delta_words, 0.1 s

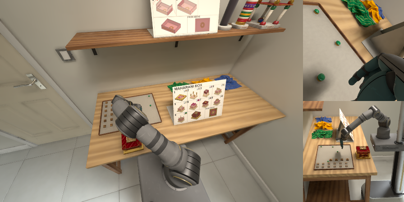R -107 644 460, 0 100 1, 93 0 37, 21, tips 13 13 104, 13 58 105, 5 37 62. Base. Camera 715, 0 75 67, 100 0 0

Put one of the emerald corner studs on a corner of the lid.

R right 3 down 30 away 36 ccw 1 close 5t500506499i500497499m500500500 B500500500
